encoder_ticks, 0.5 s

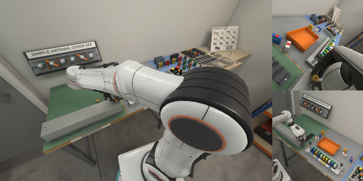R joints -36 -4 116 -66 97 87, 460 123 110, 2 0 -100, 34 -94 1, 17, tips 22 47 177, 34 83 179, 8 86 177, -15 61 79, -31 59 72. Torso joints 394. Base. Camera 18 132 611, 67 -23 -71, -32 -95 0
1636,2000,3373,1294,3157,3042,17,22,47,177,34,83,179,8,86,177,-15,61,79,-31,59,72,394,0,0,2048

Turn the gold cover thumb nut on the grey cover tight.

1749,2218,3114,1317,3590,3281,2,22,59,173,32,77,176,9,86,177,-15,61,79,-31,59,72,394,0,0,2048
